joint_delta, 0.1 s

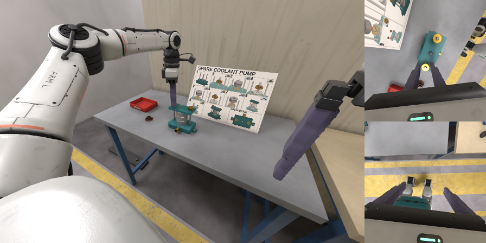R joints 125 24 -80 103 -52 104 -93, 318 -61 243, 0 0 -100, 0 -100 0, 128. L joints -51 136 45 59 121 -91 -46, 542 439 137, 0 0 -100, -77 -64 0, 34. Torso joints 280. Base. Camera 138 56 407, 64 52 -57, 63 -78 0

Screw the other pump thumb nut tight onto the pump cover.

L512509469501522511764500
